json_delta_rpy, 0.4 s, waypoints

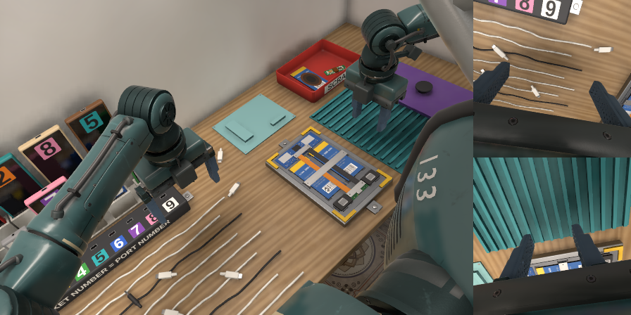R 381 -270 60, 0 0 -100, -100 0 0, 53. L 459 144 129, 0 0 -100, 0 -100 0, 110. Base. Camera 64 247 655, 57 -32 -76, -63 -76 -16

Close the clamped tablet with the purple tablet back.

{"right": {"position": {"x": 1.9, "y": -101.6, "z": -0.4}, "rotation": {"roll": -0.1, "pitch": 0.1, "yaw": -0.1}, "grip": 0.49}, "left": {"position": {"x": -0.1, "y": -0.1, "z": -0.2}}}
